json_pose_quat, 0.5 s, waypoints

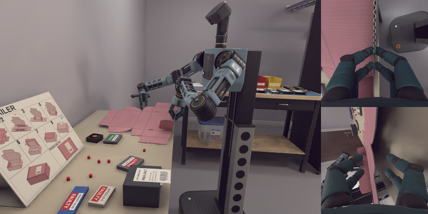R 480 -277 81, -8 93 -36, -4 -37 -93, 45, tips 18 -31 131, 19 31 131, -19 31 131, -19 -31 131. L 297 13 80, 14 -25 -96, -96 20 -19, 0, tips 19 6 131, 19 -7 131, -19 -7 130, -19 6 130. Base. Camera 497 1247 464, -9 -96 -25, -100 8 3
{"right": {"position": [0.480, -0.277, 0.081], "rotation": [0.563, -0.826, -0.006, 0.043], "gripper": 0.045, "thumb": [0.018, -0.031, 0.131], "index": [0.019, 0.031, 0.131], "middle": [-0.019, 0.031, 0.131], "ring": [-0.019, -0.031, 0.131]}, "left": {"position": [0.297, 0.013, 0.080], "rotation": [0.022, 0.615, -0.776, 0.142], "gripper": 0.000, "thumb": [0.019, 0.006, 0.131], "index": [0.019, -0.007, 0.131], "middle": [-0.019, -0.007, 0.130], "ring": [-0.019, 0.006, 0.130]}, "base": [0.000, 0.000, 0.000]}

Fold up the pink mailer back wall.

{"right": {"position": [0.476, -0.212, 0.063], "rotation": [0.574, -0.817, 0.005, 0.053], "gripper": 0.040, "thumb": [0.018, -0.027, 0.131], "index": [0.019, 0.027, 0.131], "middle": [-0.019, 0.027, 0.131], "ring": [-0.019, -0.027, 0.131]}, "left": {"position": [0.296, 0.013, 0.080], "rotation": [0.024, 0.615, -0.775, 0.143], "thumb": [0.019, -0.017, 0.117], "index": [0.019, 0.026, 0.107], "middle": [-0.019, 0.023, 0.109], "ring": [-0.019, -0.025, 0.109]}}
